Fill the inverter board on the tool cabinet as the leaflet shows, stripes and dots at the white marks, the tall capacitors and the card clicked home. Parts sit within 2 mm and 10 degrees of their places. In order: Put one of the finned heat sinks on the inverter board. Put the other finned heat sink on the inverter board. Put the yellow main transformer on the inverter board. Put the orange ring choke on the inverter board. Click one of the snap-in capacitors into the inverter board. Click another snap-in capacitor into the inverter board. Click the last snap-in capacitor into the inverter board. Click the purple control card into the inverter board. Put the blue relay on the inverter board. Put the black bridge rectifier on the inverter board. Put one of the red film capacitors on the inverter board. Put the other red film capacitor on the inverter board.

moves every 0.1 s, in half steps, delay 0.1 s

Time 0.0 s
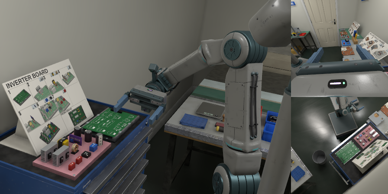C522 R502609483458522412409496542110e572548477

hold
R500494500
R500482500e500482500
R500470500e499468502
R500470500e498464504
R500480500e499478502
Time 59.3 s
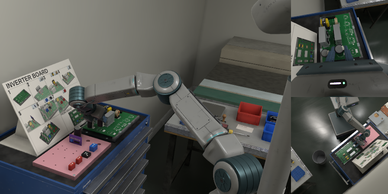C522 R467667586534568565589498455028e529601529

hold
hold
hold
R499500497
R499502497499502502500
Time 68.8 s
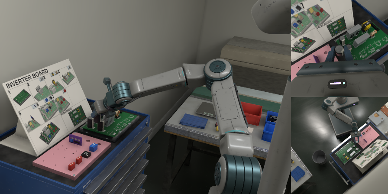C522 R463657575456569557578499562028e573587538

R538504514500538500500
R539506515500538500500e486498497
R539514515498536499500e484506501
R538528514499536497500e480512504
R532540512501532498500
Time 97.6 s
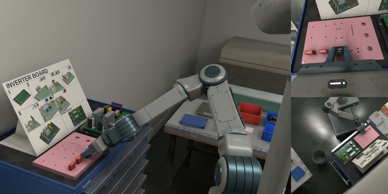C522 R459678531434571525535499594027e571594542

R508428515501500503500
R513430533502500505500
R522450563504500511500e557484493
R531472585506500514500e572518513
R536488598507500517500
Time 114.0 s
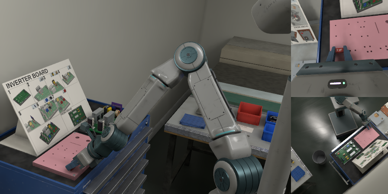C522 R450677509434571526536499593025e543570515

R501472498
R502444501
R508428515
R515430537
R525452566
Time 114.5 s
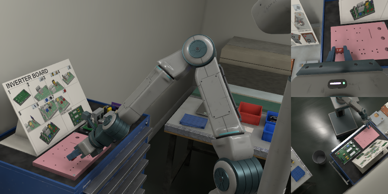C522 R451666511434571526536499593025e548562508

R535476587
R538492599
R540498600
R540500600
R540500600
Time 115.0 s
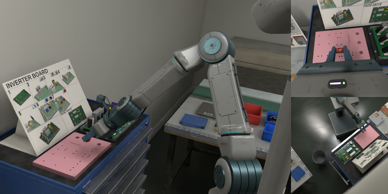C522 R461661535434571526536499593025e561558509

R538500599
R539500597
R540500598
R540500600
R538500599
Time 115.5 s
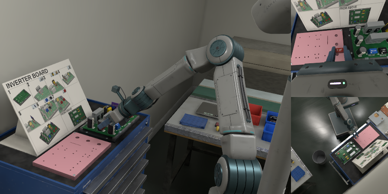C522 R471661562434571526536500593025e570562516

R539500597
R540500598
R540500600
R538500599
R539500597503500499500
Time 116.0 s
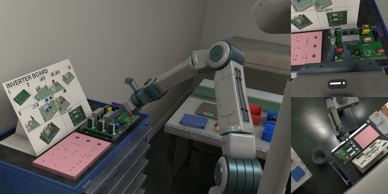C522 R482661588434571525536500593025e573568523

R540502598e507538535
R539508593e507546539
R531528576500502500500
R520546555
R510554529
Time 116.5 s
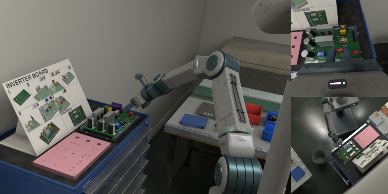C522 R491666612435571526536499593025e573578533

R505550513
R501528503
hold
R501500498
hold
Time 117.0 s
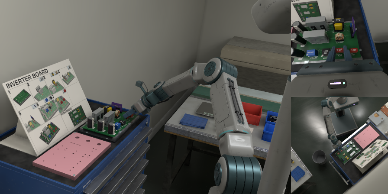C522 R492674614435571526536499593025e574586538

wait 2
R500502500
R500506500
R500512500
R500514500
R500512500
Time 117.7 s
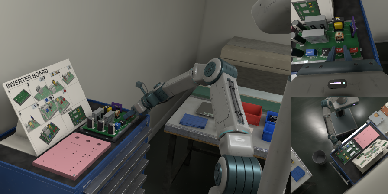C522 R492675614435571526536499593025e574587538

R500506500
hold
hold
R500500500498500499510
R500500500498500499509
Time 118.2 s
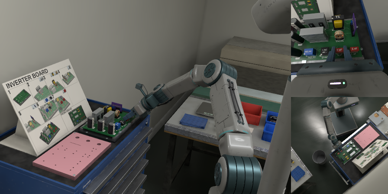C522 R492677614435571526536499593025e574588539

hold
hold
hold
hold
R500478500
R501452498
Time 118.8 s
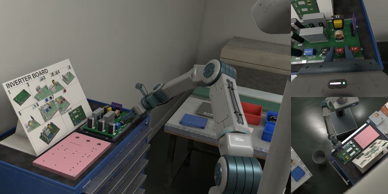C522 R492677614435572526536500593034e574588539

R504434493
R510428485500498500540
R523428476500498500540
R533434465500500500540
R529450463500500500540
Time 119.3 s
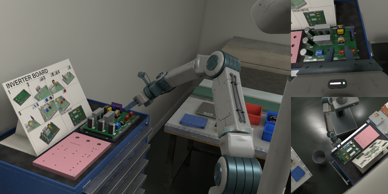C522 R495661612435572525536499593034e575576531

R522466473500500500540
R511486487498500499540
R504496497498500499540
R498500499500498500534
hold
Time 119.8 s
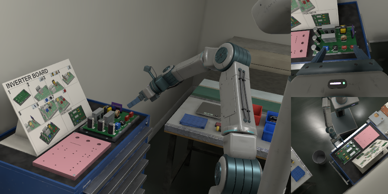C522 R500653606435572525536500593105e578569525

R500500500500500500500
hold
R500500500
hold
hold
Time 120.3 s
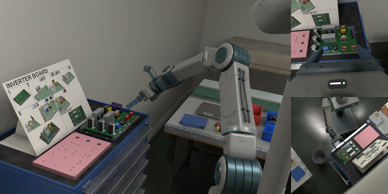C522 R500653606435572525536500593109e579569525

hold
hold
hold
hold
hold
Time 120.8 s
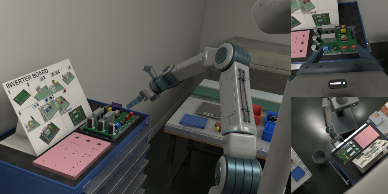C522 R500653606435572525536500593109e579569525

done
